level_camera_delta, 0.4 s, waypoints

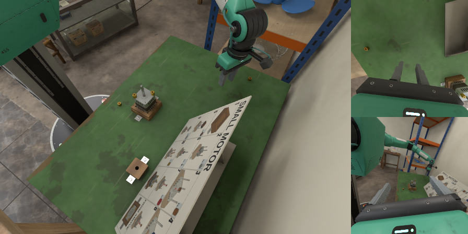R -469 288 142, 65 7 75, 70 -42 -57, 110. L 181 504 443, -3 100 -1, -83 -3 -55, 34. Base. Camera 617, 0 87 50, 100 0 0

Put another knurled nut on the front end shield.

R500500500500500500500 L587527561501422497500 B500500500
